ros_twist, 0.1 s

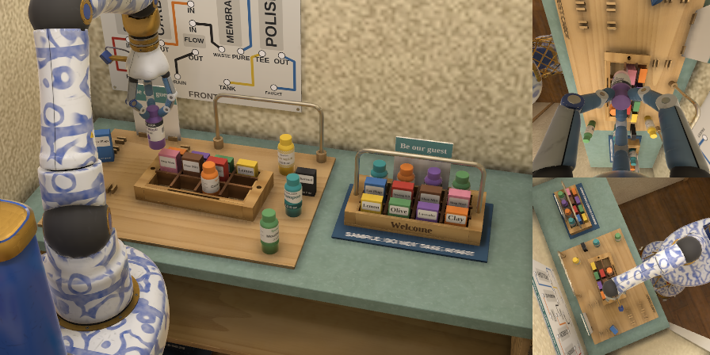R 509 58 223, 0 1 -100, 87 -49 -1, 22, tips 0 -19 146, 16 10 146, -16 9 146. Base. Camera -830 -599 1091, 78 24 -58, 27 -96 -3

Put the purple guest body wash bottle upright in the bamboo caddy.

twist: {linear: {x: -0.036, y: -0.152, z: -0.066}, angular: {x: 0.01, y: -0.01, z: 1.03}}
gripper: {position: 0.007}
thumb: {thumb_x: 0.000, thumb_y: 0.000, thumb_z: 0.000}
index: {index_x: 0.000, index_y: 0.000, index_z: 0.000}
middle: {middle_x: 0.000, middle_y: 0.000, middle_z: 0.000}
cmd_vel: {linear: {x: 0.000, y: 0.000}, angular: {z: 0.00}}
